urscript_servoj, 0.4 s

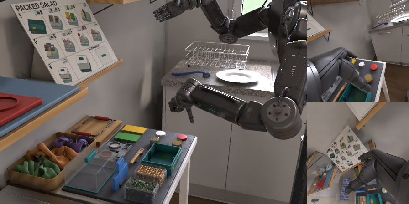R joints 48 43 -29 126 54 -63 123, 529 -82 540, 25 96 -15, 89 -29 -36, 81, tips 13 -10 103, 18 89 104, 3 89 105, -11 90 102, -24 88 86. L joints 11 43 -29 109 78 -54 -22, 423 115 186, -14 -37 -92, -63 75 -21, 61, tips 13 11 103, 13 -89 104, 5 -37 62, -8 -33 56, -17 -33 50. Torso joints 936. Base. Camera 332 1261 684, 17 -91 -37, -98 -18 1
servoj([0.8434, 0.7569, -0.5080, 2.1972, 0.9413, -1.0975, 2.1428]) # right
rq_move(0) # right
set_thumb([0.013, -0.010, 0.103]) # right
set_index([0.018, 0.089, 0.104]) # right
set_middle([0.003, 0.089, 0.105]) # right
set_ring([-0.011, 0.090, 0.102]) # right
set_little([-0.024, 0.088, 0.086]) # right
servoj([0.1990, 0.7447, -0.5112, 1.8963, 1.3623, -0.9458, -0.3776]) # left
rq_move(63) # left
set_thumb([0.013, 0.011, 0.103]) # left
set_index([0.013, -0.089, 0.104]) # left
set_middle([0.005, -0.037, 0.062]) # left
set_ring([-0.008, -0.033, 0.056]) # left
set_little([-0.017, -0.033, 0.050]) # left
set_torso([0.936])
set_base([0.000, 0.000, 0.0000])

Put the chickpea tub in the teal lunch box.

servoj([0.8426, 0.7578, -0.5072, 2.1969, 0.9424, -1.0966, 2.1419]) # right
servoj([0.1999, 0.7436, -0.5121, 1.8959, 1.3614, -0.9461, -0.3767]) # left
set_thumb([0.013, 0.010, 0.103]) # left
set_middle([0.005, -0.036, 0.063]) # left
set_base([0.040, 0.107, -0.0186])
